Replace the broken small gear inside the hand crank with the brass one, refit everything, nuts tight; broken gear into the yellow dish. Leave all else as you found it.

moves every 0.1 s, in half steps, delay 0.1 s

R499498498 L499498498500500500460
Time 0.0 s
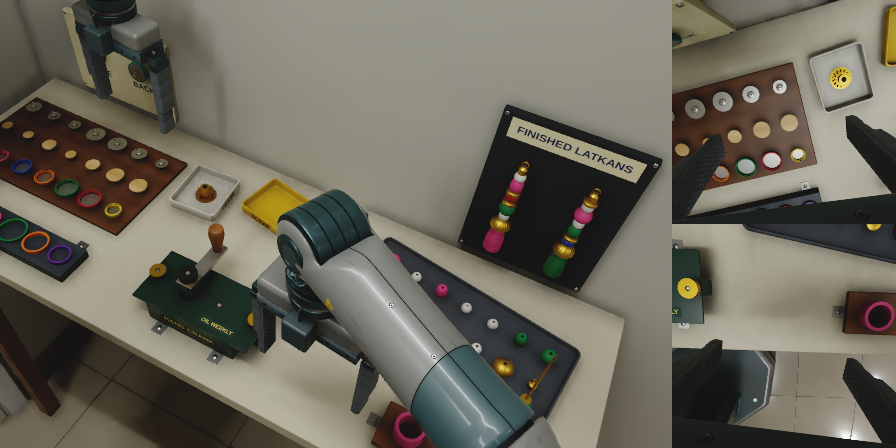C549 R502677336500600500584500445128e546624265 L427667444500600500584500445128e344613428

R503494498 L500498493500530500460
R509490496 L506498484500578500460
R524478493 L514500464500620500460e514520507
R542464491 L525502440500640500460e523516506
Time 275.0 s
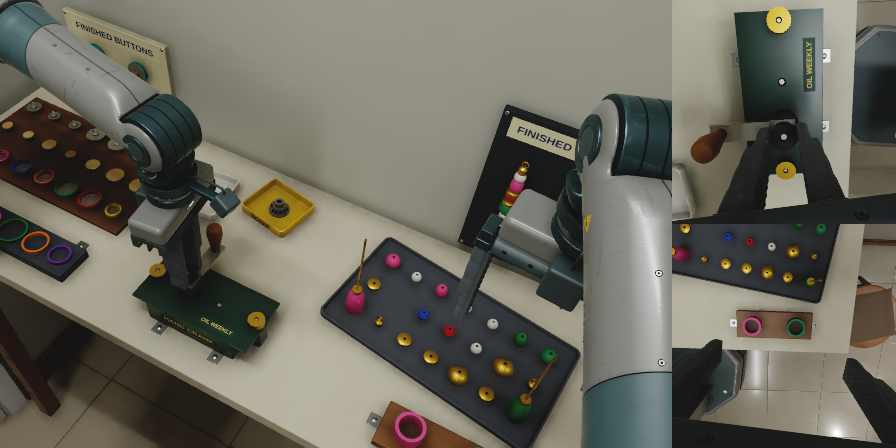C549 R555637325500600500584500445128e538605249 L456687378500600500454500411026e382608417

L501500497501644497500
L499500496501642497500e508548516
L499500496499642498500
L498500497499642498500e508542512
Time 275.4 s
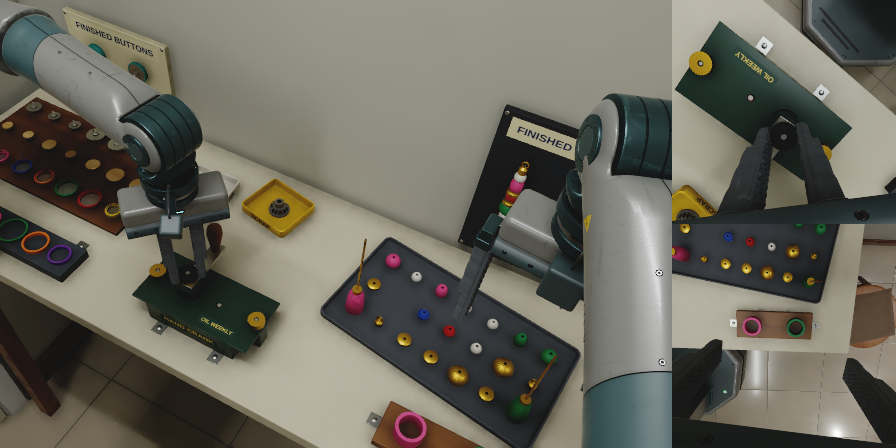C549 R555637325500600500584500445128e538605249 L456687378500600500403500476026e383616421

L498500497499642498500
L498500497499642498500
L498500497499642498500e508542509
L497500495499644498500
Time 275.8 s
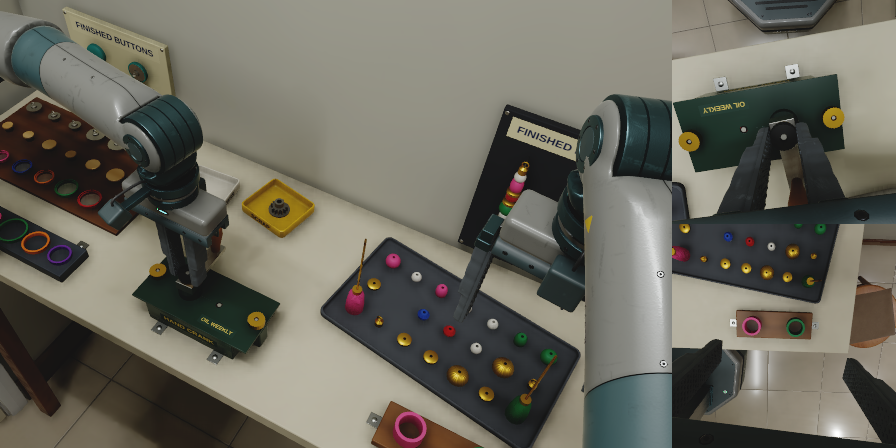C549 R555637325500600500584500445128e538605249 L457687378500600500417500556026e385623423

L497500495500644500500
L495500496500642500500e509538506
L496500498498634501500
L496500498498594501500
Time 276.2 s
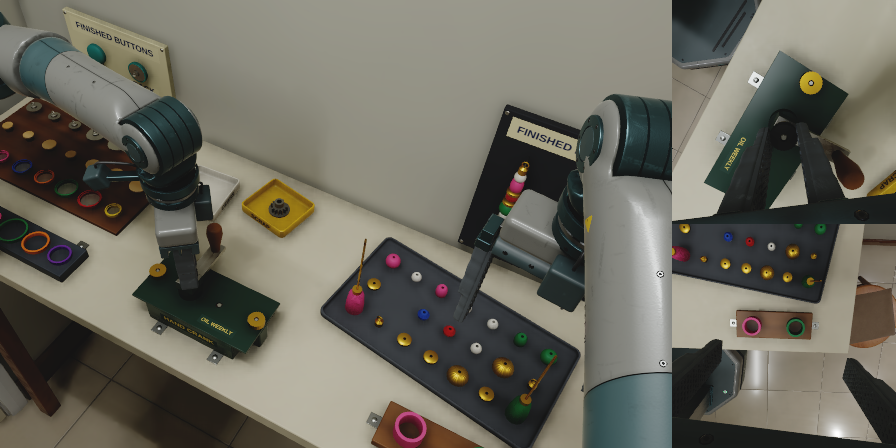C549 R555637325500600500584500445128e538605249 L457687378500600501488499599026e386629424

L496500498498550501500
hold
hold
hold
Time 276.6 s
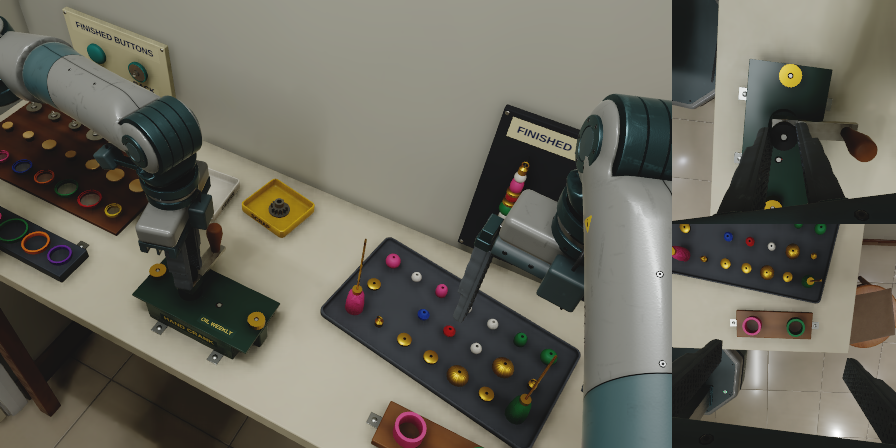C549 R555637325500600500584500445128e538605249 L457687377500600500520500598026e387632424

L494500499500454500510
L494500499500406500509e492476498
L494500499497370499500
L497498499497362499500
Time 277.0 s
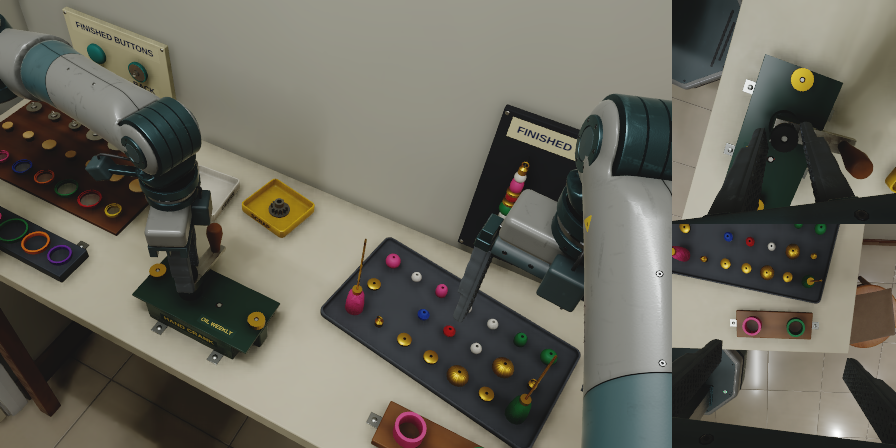C549 R555637325500600500584500445128e538605249 L456687377500600501487499599035e386631424

L499498498499360498500e494468494
L497498499500360500500
L497496499500360500500
L497498499500360500500e493462490
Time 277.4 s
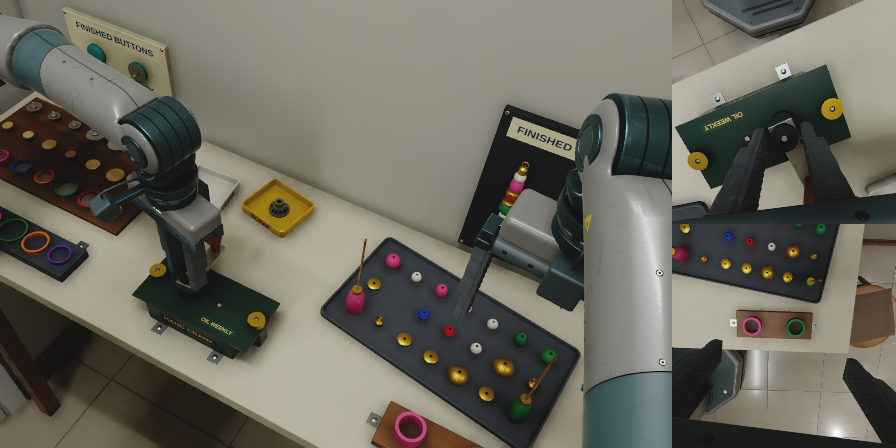C549 R555637325500600500584500445128e538605249 L456687377500600500418500557035e385625423

L497498499500360500500
L497498499500360500500
L497498499500360500500e498464487
L497498499500360500500
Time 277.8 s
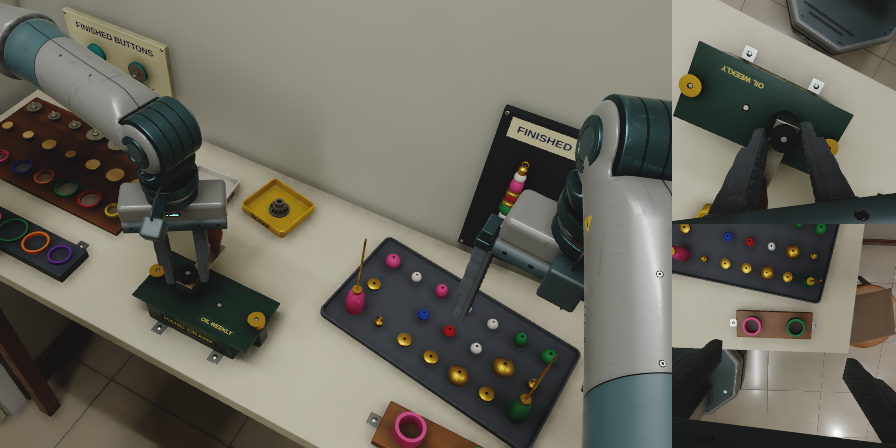C549 R555637325500600500584500445128e538605249 L456687377500600500403500477035e383618421

L497498499500360500500e496456483
L497496499499360498500
L497496499499360498500e495454479
L497498499500360500500
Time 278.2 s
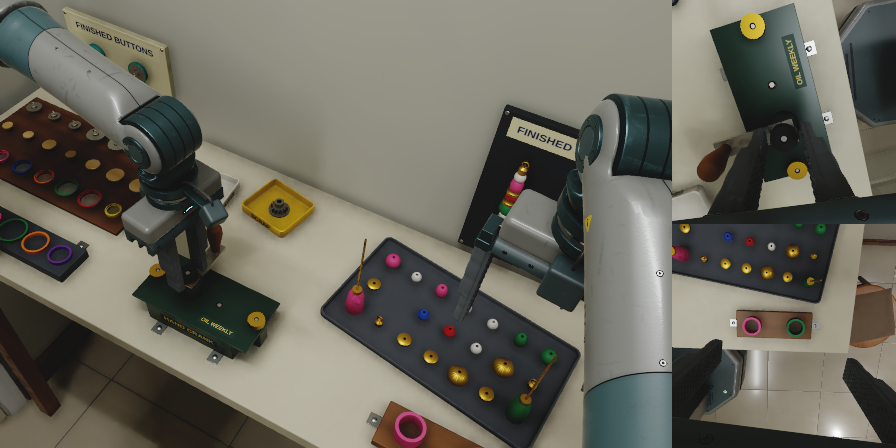C549 R555637325500600500584500445128e538605249 L456687377500600500452500412035e382611419

L497498499500360500500
L499498498500360500500e499454474
L497498499500360500500
L497498499500360500500e501448466
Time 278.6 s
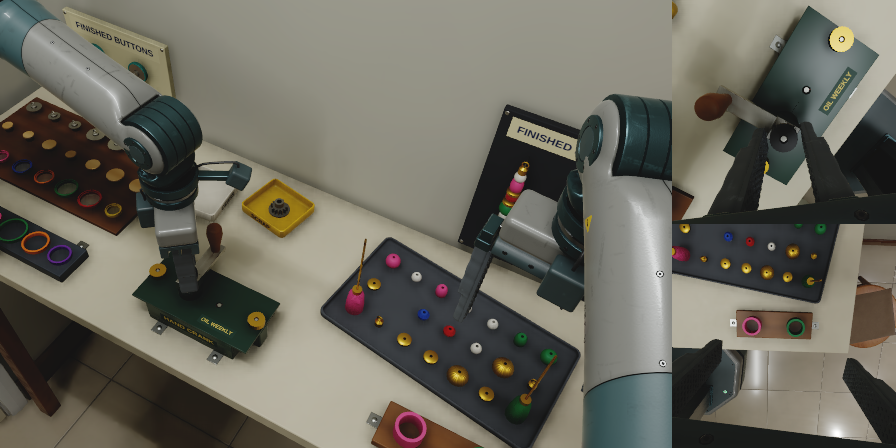C549 R555637325500600500584500445128e538605249 L456687377500600500533500406035e382603415

L497498499499360498500
L497498499499360498500e500446461
L497498499499360498500
L497498499500368500465
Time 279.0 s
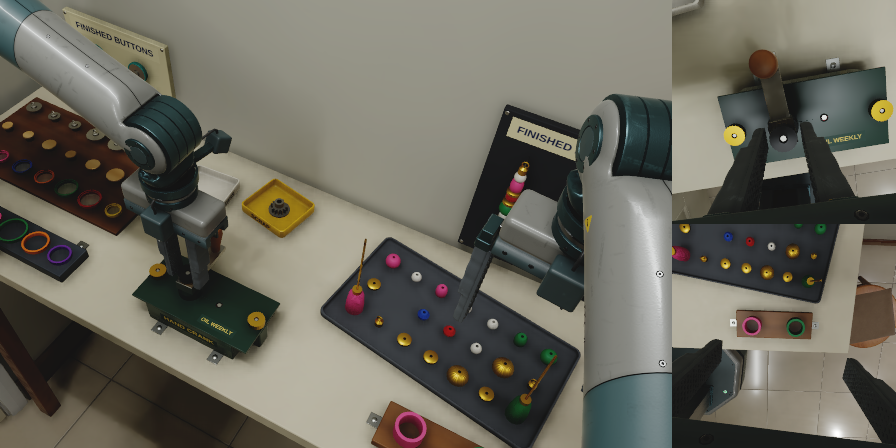C549 R555637325500600500584500445128e538605249 L456687377500600500592500462035e381594409

L497498499500406500500
hold
hold
L497498499500498500500
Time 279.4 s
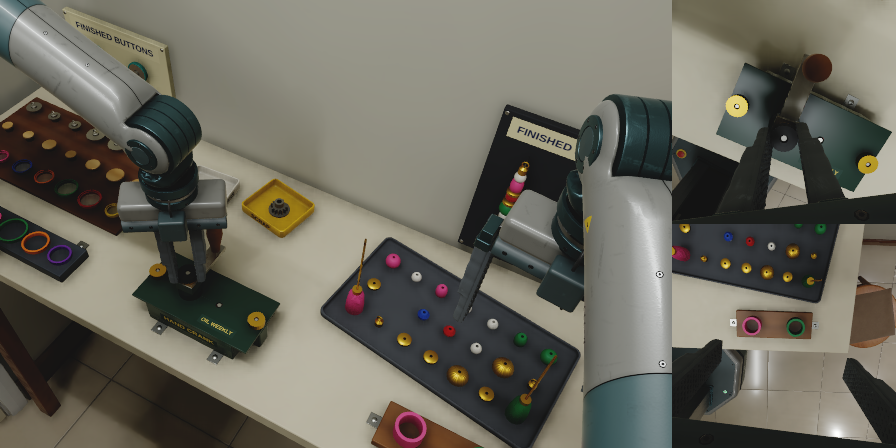C549 R555637325500600500584500445128e538605249 L456687377500600500599500512026e381587403

hold
hold
L497498499500546500500e502516513
L497498499500592500500
L497498499500628500500
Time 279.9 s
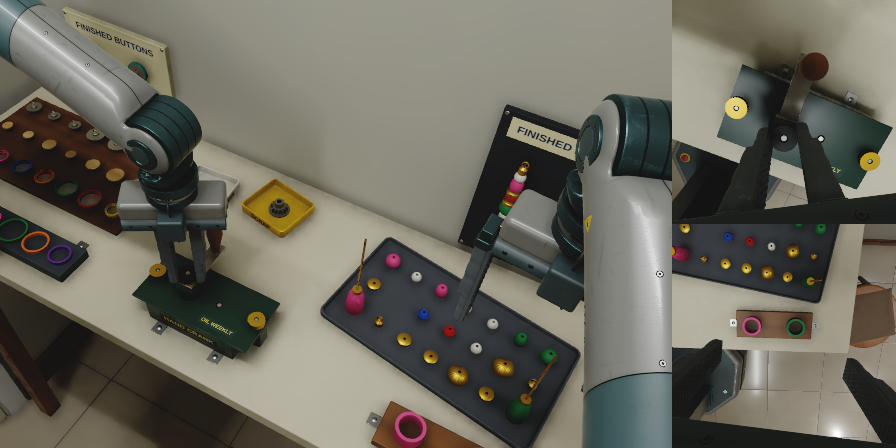C549 R555637325500600500584500445128e538605249 L456687377500600500600500507026e381587403

L497498499500638500500e501558545
L497498499500640500500
L497498499500640500500
L499498498500638500500e505556533
